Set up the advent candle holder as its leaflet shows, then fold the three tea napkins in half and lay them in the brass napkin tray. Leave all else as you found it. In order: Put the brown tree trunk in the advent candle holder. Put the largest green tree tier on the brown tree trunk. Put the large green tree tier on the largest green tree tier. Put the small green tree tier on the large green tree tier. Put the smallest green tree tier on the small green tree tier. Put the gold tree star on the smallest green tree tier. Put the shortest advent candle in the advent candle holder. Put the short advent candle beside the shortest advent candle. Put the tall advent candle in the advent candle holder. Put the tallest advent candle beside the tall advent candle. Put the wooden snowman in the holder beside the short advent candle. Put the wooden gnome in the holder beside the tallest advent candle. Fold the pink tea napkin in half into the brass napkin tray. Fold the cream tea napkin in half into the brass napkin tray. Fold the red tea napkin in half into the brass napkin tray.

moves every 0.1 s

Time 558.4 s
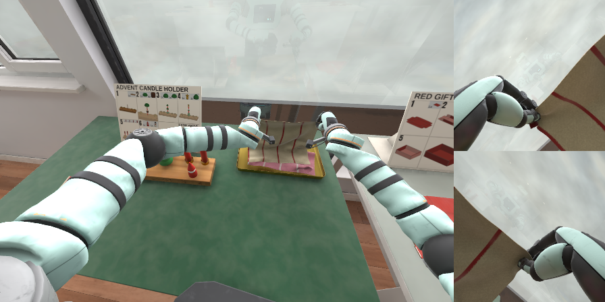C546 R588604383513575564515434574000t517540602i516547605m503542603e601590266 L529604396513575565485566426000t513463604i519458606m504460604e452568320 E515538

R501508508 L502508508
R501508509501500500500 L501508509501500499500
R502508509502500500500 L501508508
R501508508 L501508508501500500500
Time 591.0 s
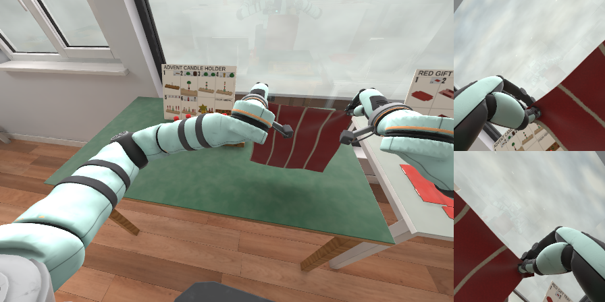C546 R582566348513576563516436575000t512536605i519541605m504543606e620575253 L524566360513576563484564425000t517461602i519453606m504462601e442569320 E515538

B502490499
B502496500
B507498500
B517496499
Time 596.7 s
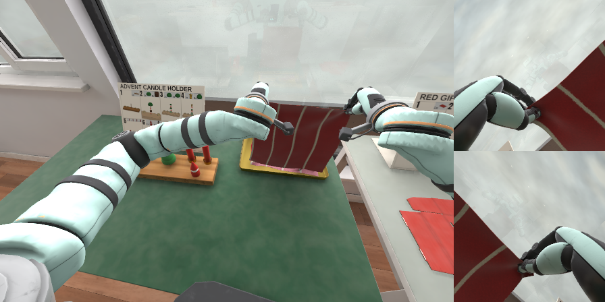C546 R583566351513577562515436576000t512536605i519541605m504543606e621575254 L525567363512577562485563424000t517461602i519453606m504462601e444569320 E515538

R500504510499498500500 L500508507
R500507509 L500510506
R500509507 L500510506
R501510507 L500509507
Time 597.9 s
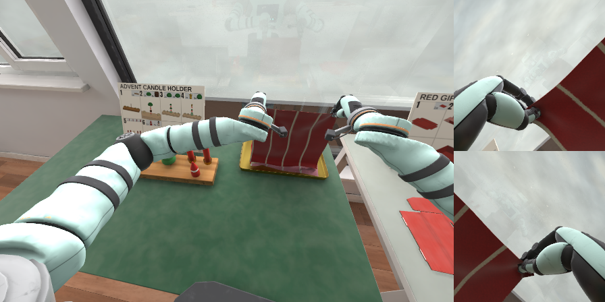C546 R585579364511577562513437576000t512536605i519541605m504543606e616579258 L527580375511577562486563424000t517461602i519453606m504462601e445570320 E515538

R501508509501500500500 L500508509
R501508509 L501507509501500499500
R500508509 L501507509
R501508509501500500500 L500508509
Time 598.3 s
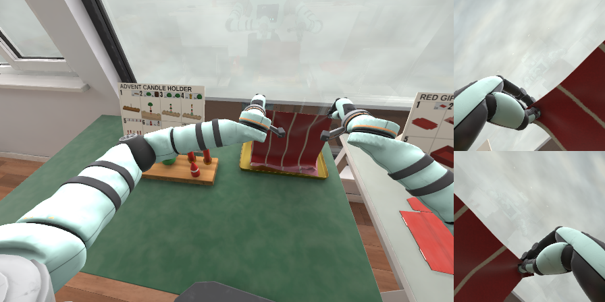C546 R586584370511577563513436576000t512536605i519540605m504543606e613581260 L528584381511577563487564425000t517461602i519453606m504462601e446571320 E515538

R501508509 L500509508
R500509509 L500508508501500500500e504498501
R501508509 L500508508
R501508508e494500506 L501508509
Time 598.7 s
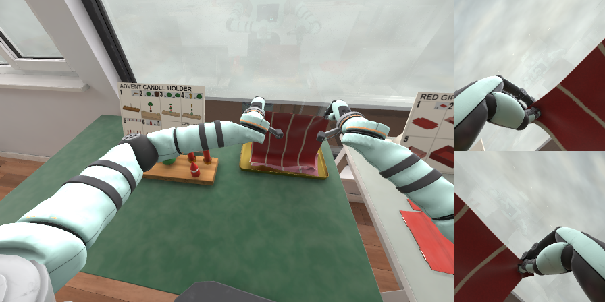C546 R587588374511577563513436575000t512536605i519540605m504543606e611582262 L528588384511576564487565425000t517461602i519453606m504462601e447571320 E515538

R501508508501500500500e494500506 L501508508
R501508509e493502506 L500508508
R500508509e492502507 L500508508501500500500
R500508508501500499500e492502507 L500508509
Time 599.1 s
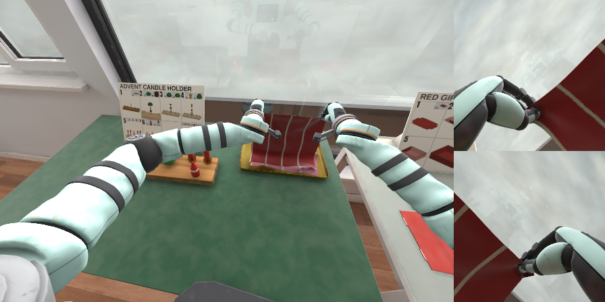C546 R587593379511576564513435575000t512536605i519540605m504543606e608583264 L529593389511576564487565425000t517461602i519453606m504462601e449571319 E515538

R501509508 L500509509
R501509508 L501508508
R501508508 L501508508
R501508509501501500500 L501508508
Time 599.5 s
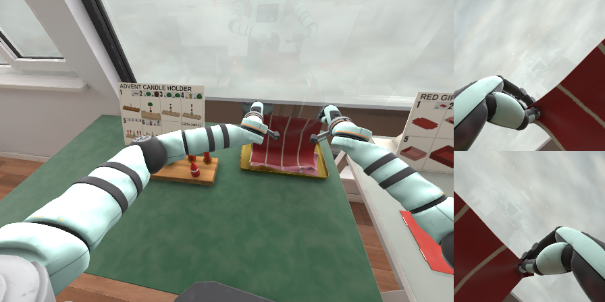C546 R588598383512576564513434574000t512536605i519540605m504543606e605584266 L530598394511576564487565425000t517461602i519453606m504462601e452572319 E515538

R501508509 L501508508501500499500
R501508508 L500508508
R500508508 L500508508501500500500
R501508508501500500500 L500508508
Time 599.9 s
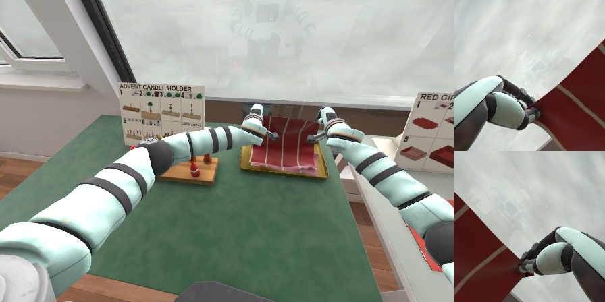C546 R589602387512575565513434574000t512536605i519540605m504543606e601585269 L531603398511575565487566426000t517461602i519453606m504462601e456573318 E515538

R501508508 L500508508
R501508509 L501508508
R500508509 L501508509
R501508508501500500500 L500508508501500500500
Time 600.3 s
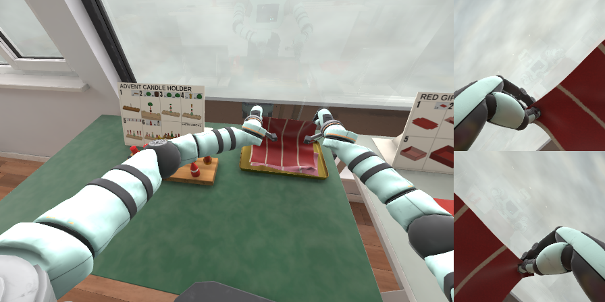C546 R589607392511575566513433573000t512536605i518540605m504543606e596585273 L531607402511575565487566426000t517461602i519453606m504462601e460574317 E515538

R501508508 L500507507
R500506507502500499500 L501506506501500499500
R500504505 L500505505
R500503503 L499504503501500500500
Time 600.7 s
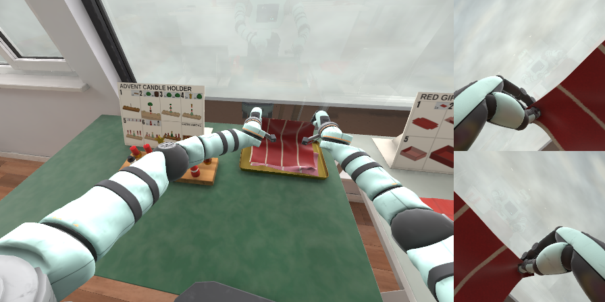C546 R590610396512573567512432572000t512536605i518540605m504543606e590585276 L532611406512574567487568427000t517461602i519453606m504462601e465575315 E515538

R500501501 L499501502
R500500499
L499498499
R499497498
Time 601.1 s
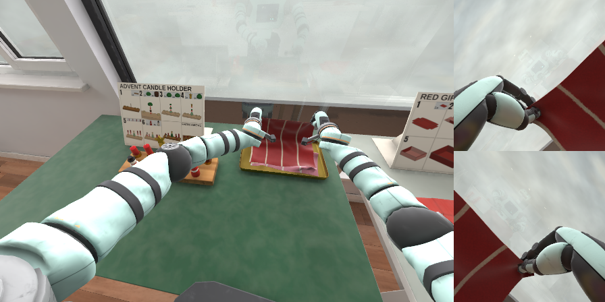C546 R590611396512573567513432572000t512536605i518540605m504543606e588585277 L532611407512573567487568428000t517461602i519453606m504462601e467575315 E515538

hold
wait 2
L499498497
R500496497
hold
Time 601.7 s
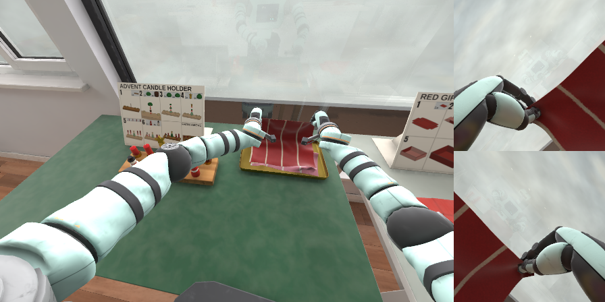C546 R590611396512573567513432572000t512536605i518540605m504543606e588585276 L532611406512573567487568428000t517461602i519453606m504462601e467575315 E515538

hold
hold
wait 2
R499498496 L499497496
R499498494 L498497494
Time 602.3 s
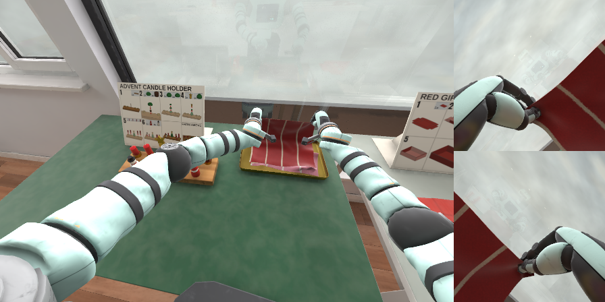C546 R590611396512573567513432572000t512536605i518540605m504543606e589585276 L532611406512573567487568428000t517461602i519453606m504462601e467575315 E515538

R499497491499501500500 L498498491499501500500
R498497489 L498499489e492499502
R497498486499500501500 L497499487499501500500
R498500484498501501500 L497499486498501500500
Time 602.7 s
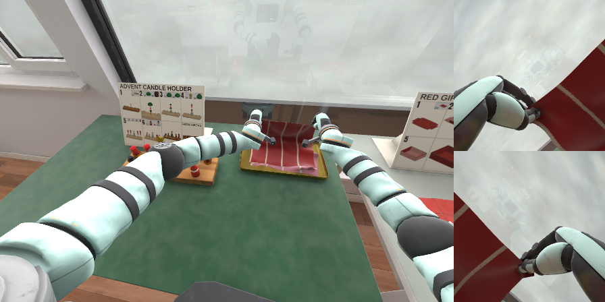C546 R590611391512574566514433573000t512536605i518540605m504543606e593588272 L532612402512574566486567427000t517461602i519453606m504462601e462576316 E515538

R497500485498501500500 L497501486497501500500
R497501485498500500500e509502492 L497502485497501501500
R497503485498500501500e509502492 L496503486
R497503486498500501500 L497503486498500500500
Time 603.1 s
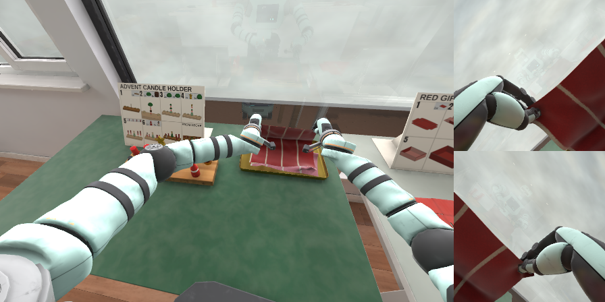C546 R589613385512576563515436575000t512536605i518540605m504543606e598590268 L531613396513577563485564425000t517461602i519453606m504462601e456578317 E515538

R497503486498500501500 L497504486497500500500
R497503486498501500500 L497503487
R497504486497501500500 L497504487498501501500
R497503486497500500500 L496505487497500501500
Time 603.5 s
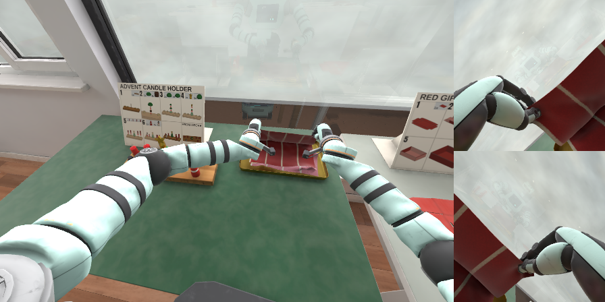C546 R587615380512578561516438577000t512536605i518540605m504543606e601593263 L530615391512579561484562423000t517461602i519453606m504462601e452580316 E515538

R497505486498500500500 L497505487497500500500
R497506487498500501500 L497506488498500500500e497502499
R497507488497500501500 L497508489498500501500t499481490
R498508489 L498508489498500501500
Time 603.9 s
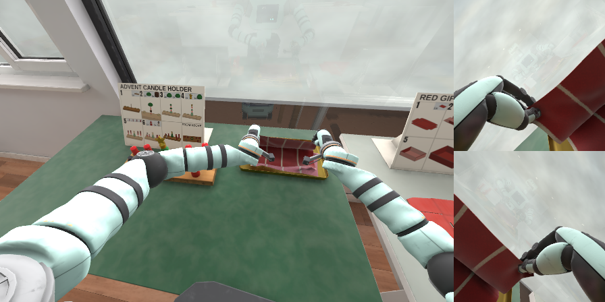C546 R586618374512581557516442580000t512537605i519540605m504543606e603595260 L528619385512581557484558420000t517461602i519453606m504462601e450582316 E515538

R498509489498500500500 L498508489498500500500
R498508489497500501500 L497507489497500500500
R497508489 L497508489497500501500
R498509489498500500500 L498508490498500501500
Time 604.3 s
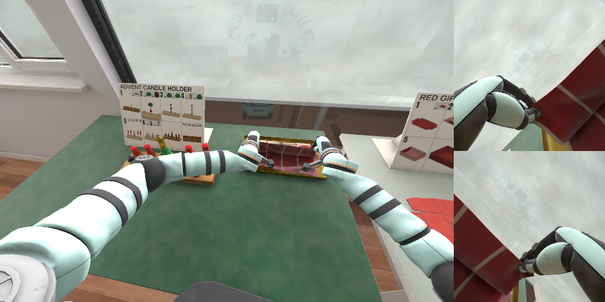C546 R585623369511583555517444581000t512537605i519540605m504543606e603598256 L528624381511583554483555418000t517461602i519453606m504462601e449585314 E515538

R498509490497500500500 L498509491498500500500
R498510491e502501498 L498510491498500500500
R498511492498500501500e502501498 L498511492498500500500
R498510493497500501500 L498511493497500500500
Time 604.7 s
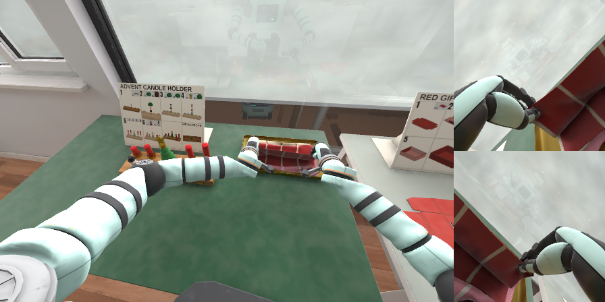C546 R585628366511585552517447583000t512537605i519540605m504543606e604599254 L527628377511585552483553417000t517461602i519453606m504462601e448587313 E515538

R498509494 L498509494
R498507494499500500500 L498506494499500501500
R498505495499500500500 L498504495499500501500e501499501
R499503497499500500500 L499503497499500500500
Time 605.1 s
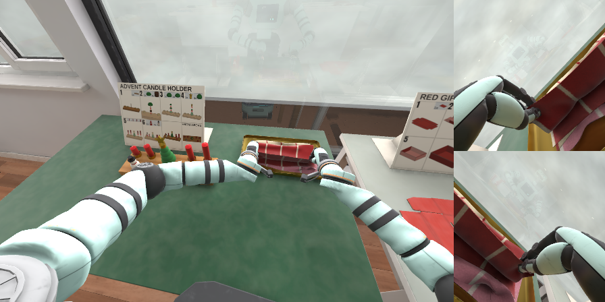C546 R584632363510586550518449584000t512537605i519540605m504543606e604600253 L526633375510586549483550415000t517461602i519453606m504462601e448588312 E515538

hold
L499499499
hold
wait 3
R500499499
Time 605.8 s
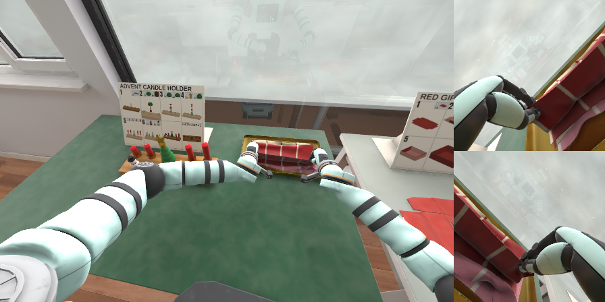C546 R584633363510587549518450585000t512537605i519540605m504543606e604600252 L526633374510587549483550415000t517461602i519453606m504462601e448588312 E515538

R500499500 L500498500
hold
hold
hold
R500497500 L499497501
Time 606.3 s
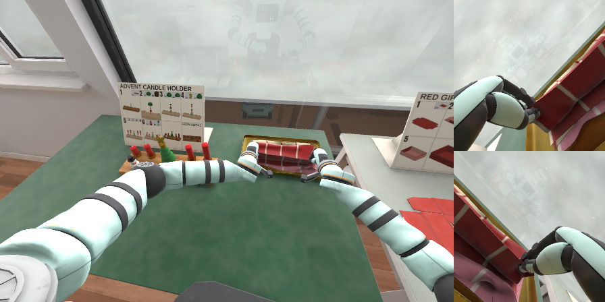C546 R584633363510587549518450585000t512537605i519540605m504543606e604600253 L526633375510587549483550415000t517461602i519453606m504462601e448588312 E515538

R500495502501500500500 L500495503501500500500
R500494505 L500493504
R501492506502499499500 L500492505502500499500
R501490508502499499500 L500491508503499499500
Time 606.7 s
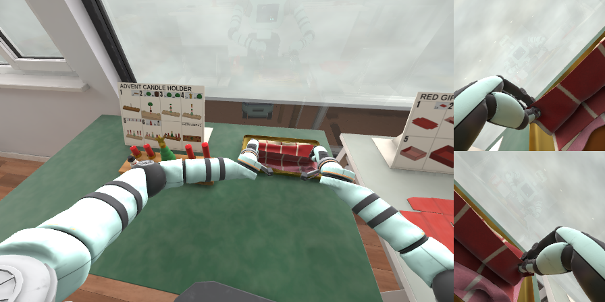C546 R585631365510586551517448584000t512537605i519540605m504543606e604599254 L527631377510586551483552416000t517461602i519453606m504462601e448587313 E515538

R501489509503500500500 L501489509503499500500
R502489510503500500500 L501488509503500500500
R502488510503499499500 L501488509503500499500
R501488510503499499500 L501488510503499499500
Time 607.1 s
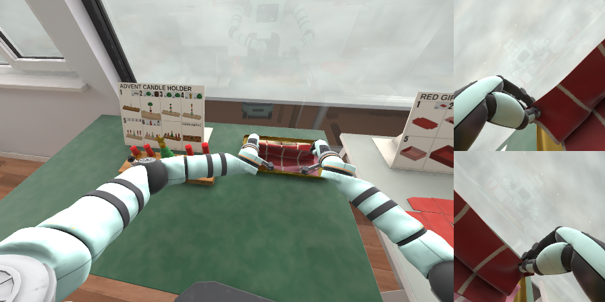C546 R585627370510584554516445582000t512537605i519540605m504543606e603597257 L527627381510584554484555418000t517461602i519453606m504462601e450586314 E515538

R501489510503500499500 L501488510503499499500
R501489510 L501488509
R501488510502500500500 L501488509502500500500
R501488509503500500500 L501488510503500500500e507491503
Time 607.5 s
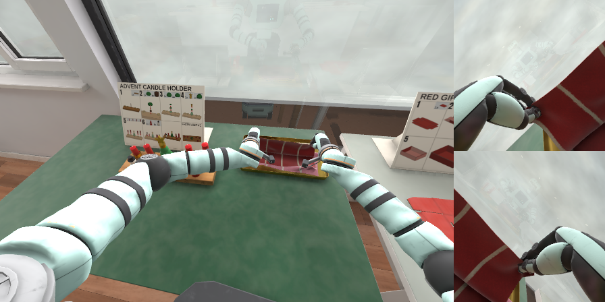C546 R586622375511582557515442580000t512537605i518540605m504543606e601595261 L528622386510581557485558420000t517461602i519453606m504462601e452583314 E515538

R501487510503500499500 L501489510503500499500e507491503
R502488510503500499500 L501488510502500499500
R501488510 L500488510502500500500
R501488510502500500500 L501488510503500499500
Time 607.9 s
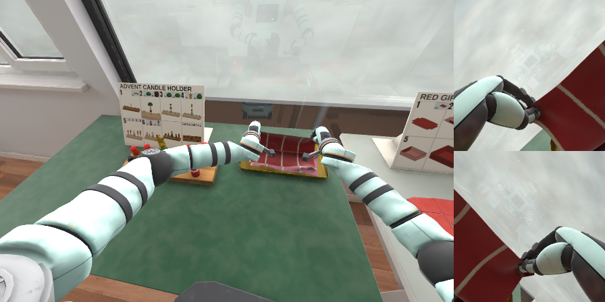C546 R587618380511579560514439578000t512537605i518540605m504543606e600593264 L529618392511579560485561422000t517461602i519453606m504462601e454580316 E515538

R501489510503500500500 L501489510503500499500
R501489510503500499500 L501490510
R501490511502500499500 L501491511502500500500
R501490512502500499500 L501491512503500499500
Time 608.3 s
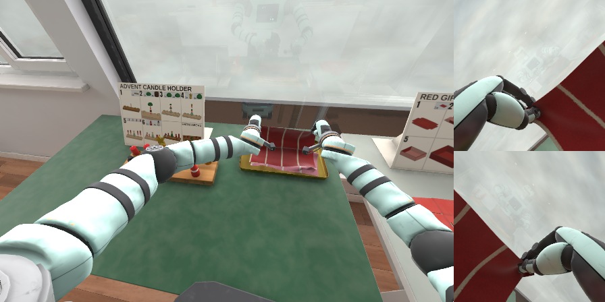C546 R588614385511577563514436576000t512537605i518540605m504543606e597590268 L530614396512577562486563424000t517461602i519453606m504462601e458578316 E515538

R501491511503500500500 L501491512503500499500
R502492511503500500500 L501492512
R502493512502501499500 L501494511502500500500
R502496513502501499500 L501498511503500500500
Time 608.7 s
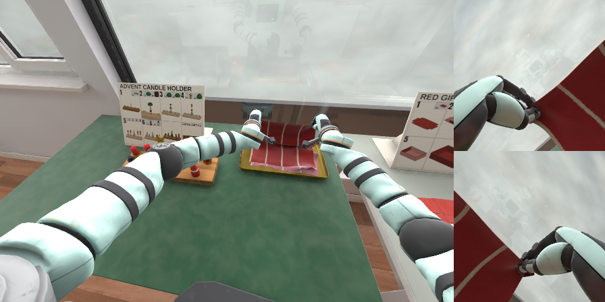C546 R589611392512575565514433573000t512537605i518540605m504543606e592587273 L531611403512575565486566427000t517461602i519453606m504462601e462576316 E515538

R501501511502500500500 L500502511
R500507505502500500500 L499508504501500500500
R499510498 L499511497
R498510492499500500500 L498510492
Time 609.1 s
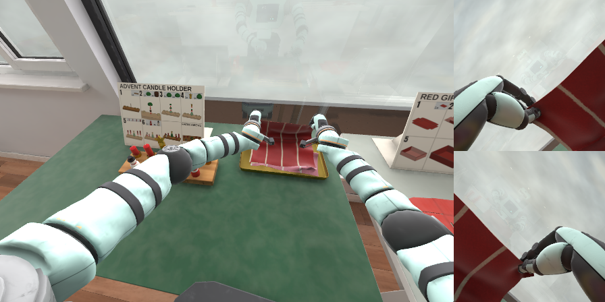C546 R589614395512573567514432572000t512537605i518540605m504543606e586588276 L532615406512574567486568428000t517461602i519453606m504462601e467577314 E515538

R498508489 L497508488499500500500
R498507487499500500500e507505493 L497507487498500500500e493503501
R498506486498500500500 L497507487498500500500
R498507486497500500500 L497507487498500500500
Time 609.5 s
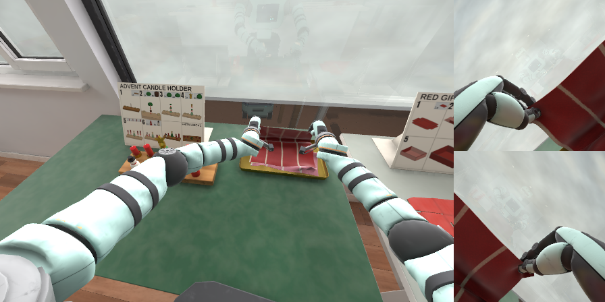C546 R589619391512575565514434574000t512537605i518540605m504543606e590591272 L531620401512575565486566426000t517461602i519453606m504462601e464579314 E515538

R498507487498500501500 L497508487497500500500
R498508488498500501500 L497508487497500501500
R498508488497500500500 L498507488498500501500
R498508487497500500500 L498508488498500500500
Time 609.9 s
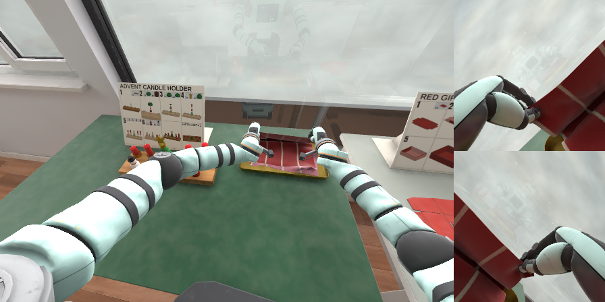C546 R588624385512578562514437576000t512537605i518540605m504543606e593594268 L530624396511577562486563424000t517461602i519453606m504462601e460582314 E515538

R498508487498500501500 L497508488497500500500
R498508488498500501500 L497507488497500500500
R497507488497500500500 L497507487497500501500
R498507487497500500500 L497507487
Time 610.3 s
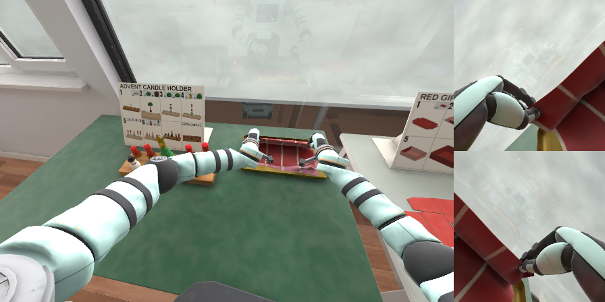C546 R587628380511580559515440579000t512537605i518540605m504543606e596596264 L529628391511580559485560421000t517461602i519453606m504462601e457585313 E515538

R498506487498500501500 L497507487498500500500
R498507487497500501500 L498507487497500500500e497502499
R498506487497500500500 L498505487497500501500
R498505486497500500500 L497505486497500501500
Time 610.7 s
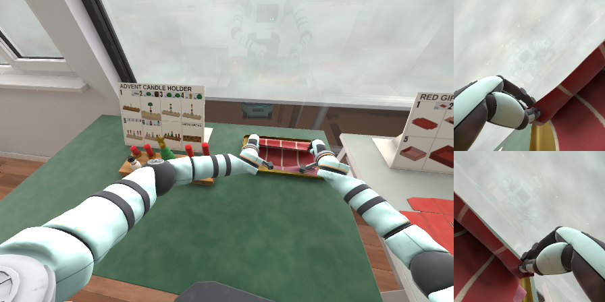C546 R586632375511582556515443581000t512537605i518540605m504543606e598599260 L528632385510582556485557419000t517461602i519453606m504462601e455587313 E515538

R497504485497500501500 L496505486497500500500
R497504485497500501500 L497504486497500500500
R498503486497500500500 L498503486497500501500
R498502487497500500500 L497502487497500501500
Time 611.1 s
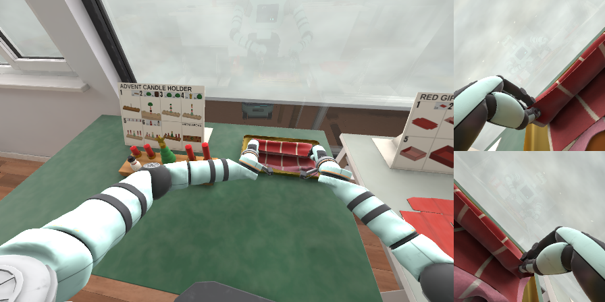C546 R585634368510585552516447584000t512537605i518540605m504543606e601600256 L527635379509585552484553417000t517461602i519453606m504462601e452589312 E515538

R498501489498500501500 L497500489497500500500
R498499492e505497498 L498499492
R499499494499500500500e504496500 L499500494499500500500
Re501498501
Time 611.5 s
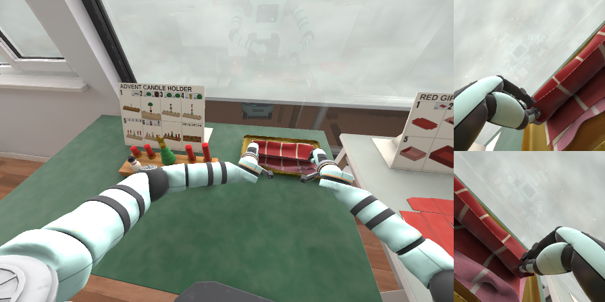C546 R585635365509586550516449585000t512537605i518540605m504543606e603600254 L527635376509586550484550415000t517461602i519453606m504462601e450590311 E515538

hold
L499498499
R499498499
Li497520491
Rt503520491i498488494m500494496 Lt498488494i497515494m500498501
R499497499t502509496i499495498m499497498 L499497499t497499499i498507497m500494503
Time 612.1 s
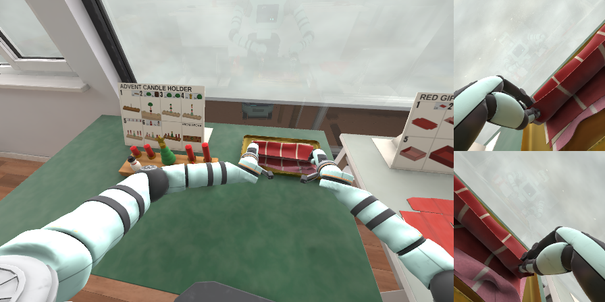C546 R585635365509586550516450585000t512537605i518540605m504543606e603600254 L527635375509587549484550415000t516461602i518453606m504462601e450590311 E515538

R499496496t501494499i500509501m499505499 L498496497t497513502i500495499m500485504
R499495493t502498500i500504501m500501500 L498496494t497509502i501500499m500491503
R499494490t502492499i500511500m500507500 L498495490t497515502i501493499m500488502e496499501
R498493488t502496500i499505499m500503500 L498493487t498506501i500497500m500497500
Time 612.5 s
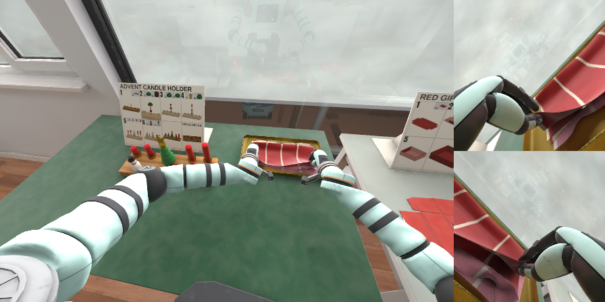C546 R585634362510586549516450585000t512533605i518546606m503546605e605601251 L526634373509587549484550415008t513471604i518451605m503450605e448590311 E515538

R497491486t500492500i500507499m500507500 L498491486t499508500i500492500m500493500
R497489485t500497500i500501500m500502500 L497488485t500502500i500497501m500498500
R497484484t500493500i500506500m500507500 L497484483t500506500i500493500m500493500
R497480482t500497500i500502500m500503500 L497480482t500502500i500498500m500498500
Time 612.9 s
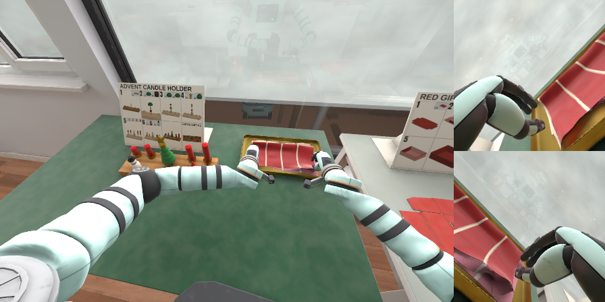C546 R583629356509586550516450585012t513527604i518552605m503551605e608601247 L525629366509587549484550415020t512477604i518444605m503444605e444592310 E515538

R496475480t500492500i500507500m500508500 L496475481t500507500i500493500m500493500e492498501
R496471478t500498500i500502500m500502500 L496472478t500502500i500498500m500499500e493498501
R496467476t500493500i500507500m500507500 L496468475t500507500i500494500m500494500e495501499
R495467474t500498500i500502500m500502500 L496467474t501502500i500499500m500498500e497503498
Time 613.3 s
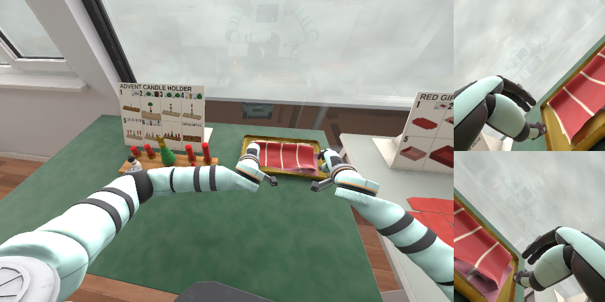C546 R582617346509586550516449585023t513522604i518557605m503557605e613599241 L524617357510587549484550415030t512482604i518439605m503439605e440592310 E515538

R495467474t500493500i500507500m500507500 L496468474t501507500i500493500m500493500e499504497
R496469476t500498500i500502500m500502500 L496470475t500502500i500498500m500498500e502505497
R496475480499500500500t500493500i500507500m500507500 L497474479t500507500i500493500m500494500
R497481484t500489500i500510500m500510500 L497480484t500508500i500492500m500492500
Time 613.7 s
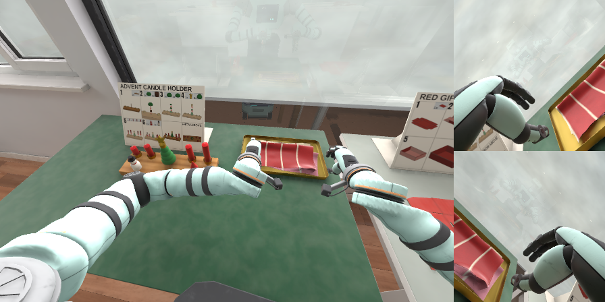C546 R580605337509586550516449585032t513517604i518562605m503562605e617596237 L522606348510586549484550415039t513486604i518435605m503435605e441594309 E515538

R498488491t500489500i500511500m500510500 L498489491
Ri500507500
hold
hold
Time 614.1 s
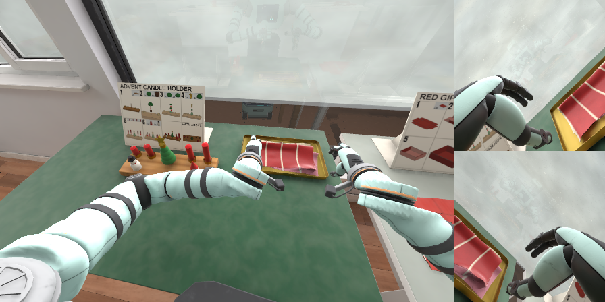C546 R580602334509587549516450585054t512506604i518573605m503572605e618595237 L522602345509587549484550415054t513494604i518427605m503427605e441595308 E515538

R499500497t500499500i500501500m500501500 L499500497t500502500i500499500m500499500
R499501495t500498500i500502500m500502500 L498501495499500500500t500503500i500498500m500498500
R498502493499500500500t500497500i500503500m500503500e502498497 L496502493499501500500i500498500
R498504491t500498500i500502500 L495504492499501500500t500502500i500498500m500498500
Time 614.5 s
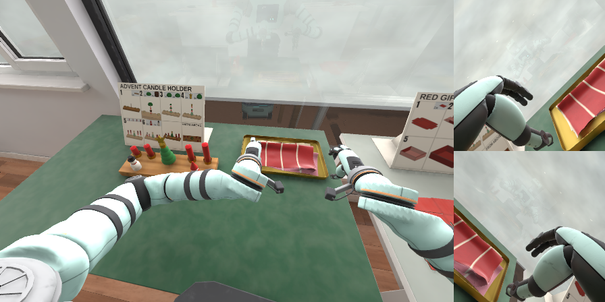C546 R580603332509587549516450585056t512505604i518574605m503574605e618595235 L521603343509587548484549414057t513496604i518426605m503426605e441596307 E515538

R497506489498501501500t500496500i500503500m500504500 L494506490t500503500i500497500m500497500
R497507487498501501500t500498500m500502500 L494508488498501501500
R497508486498501500500t500495500i500504500m500504500 L494508487498501501500t500505500i500496500m500495500
R497508486498501500500t500498500m500502500 L493508487498501500500t500503500m500497500e494505496
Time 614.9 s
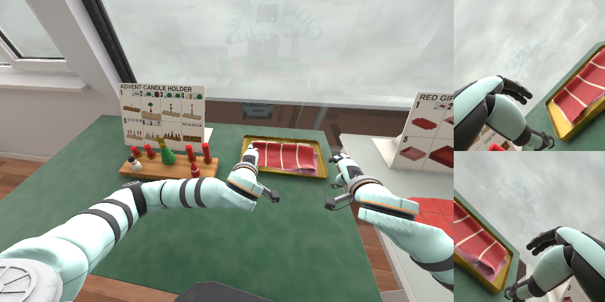C546 R579607327509588546518453587064t512501605i518578605m503578605e618597231 L519607338509588546482547414064t513499605i518422605m503422605e438599305 E515538

R497507486498501500500t500495500i500505500m500505500 L493507487498501500500t500505500i500495500m500495500e494504496
R498507486498501500500t500498500i500502500m500503500 L493508488498500501500t500502500i500497500m500497500e495505494
R498508486t500495500i500505500m500505500 L494507488498500501500t500505500i500495500m500495500
R497508486498500501500t500498500i500502500m500503500 L494508487498501500500t500503500i500498500m500497500
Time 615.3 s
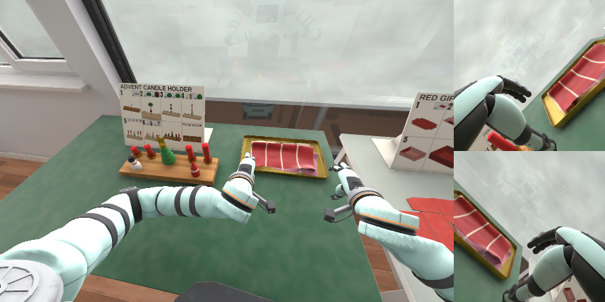C546 R578610322510589544519455587072t512497604i518582605m503581605e618599226 L516611334509589544481545412073t513503605i518418605m503418605e436602302 E515538

R497507487498501501500t500495499i500505499m500505500 L494508487498501500500t500505500i500496500m500495500
R497507487498501500500t500497500i500502500m501503500 L493508488498501501500
R497506488498501500500t500495499i500504499m501504500 L494506490t500504499i500496499m500496500
R498505490t500499500i500501500m500501500 L495505491499500500500t500502500i500498500m500498500
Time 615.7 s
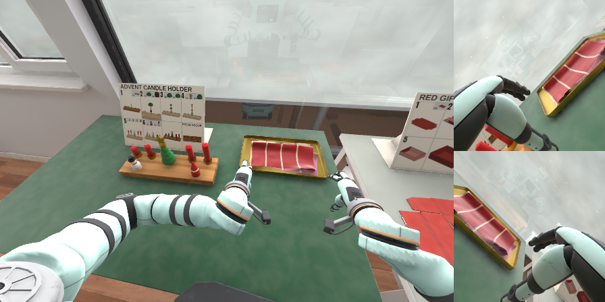C546 R577615315509591541520458589080t512491604i518588605m504587605e617601222 L514615328509591541480542412081t512508604i518413605m503413606e433605299 E515538

R499503493499500500500t501498499i500502499m500503500 L496503493t500502499i500498499m500498499
R499502495499500500500i500503499 L497502495499500500500m500499500
R499501497 Lt500501500
Rt500499500
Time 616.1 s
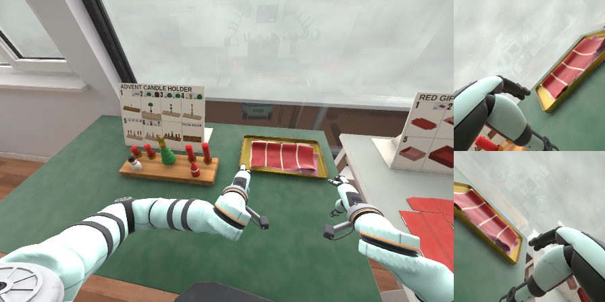C546 R577617313509591540521459589080t513490603i518588605m503589605e617602220 L513617326509591540480541411081t512510603i518414605m503411605e432606298 E515538

R499498499
hold
hold
hold
